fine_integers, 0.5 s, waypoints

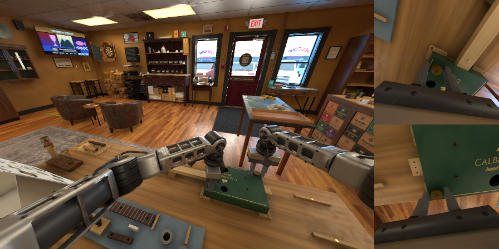R 595 -224 64, 0 0 -100, 5 100 0, 35. L 497 -13 65, -1 -1 -100, 100 9 -1, 35. Base. Camera 130 17 516, 88 16 -44, 18 -98 0
59547,-22371,6383,-744,-31376,-39,3537,49746,-1335,6495,21234,23152,-155,3535,0,0,0

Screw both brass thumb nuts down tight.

59572,-22383,6365,-837,-31369,-31,1837,49764,-1375,6517,21279,23133,-160,1835,-40,3,-4
